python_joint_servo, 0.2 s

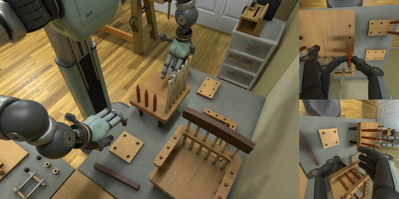R joints 106 85 -107 112 -66 35 34, 427 -319 262, 0 64 -77, 0 77 64, 46, tips 0 -32 145, 23 32 146, 0 32 146, -23 31 146. L joints 113 22 -113 113 -68 14 84, 463 68 237, 1 -2 -100, 12 99 -2, 8, tips 0 14 144, 23 -78 145, 0 -11 146, -23 -84 143. Torso joints 812. Base. Camera 694 -522 823, -33 52 -79, 84 54 0
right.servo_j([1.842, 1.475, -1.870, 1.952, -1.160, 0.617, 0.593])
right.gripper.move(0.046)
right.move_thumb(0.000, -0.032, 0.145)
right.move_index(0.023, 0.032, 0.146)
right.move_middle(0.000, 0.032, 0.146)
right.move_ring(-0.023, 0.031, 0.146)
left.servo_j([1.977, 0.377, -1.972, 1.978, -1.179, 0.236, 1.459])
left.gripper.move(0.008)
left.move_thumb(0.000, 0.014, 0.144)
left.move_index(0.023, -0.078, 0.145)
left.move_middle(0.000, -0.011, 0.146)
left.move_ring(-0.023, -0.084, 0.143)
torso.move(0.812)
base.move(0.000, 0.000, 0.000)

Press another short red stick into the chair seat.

right.gripper.move(0.047)
right.move_middle(0.000, 0.031, 0.146)
left.servo_j([1.972, 0.378, -1.974, 1.978, -1.177, 0.230, 1.458])
left.gripper.move(0.000)
left.move_thumb(0.000, 0.013, 0.144)
left.move_index(0.023, -0.078, 0.146)
left.move_middle(0.000, -0.010, 0.146)
left.move_ring(-0.023, -0.085, 0.143)
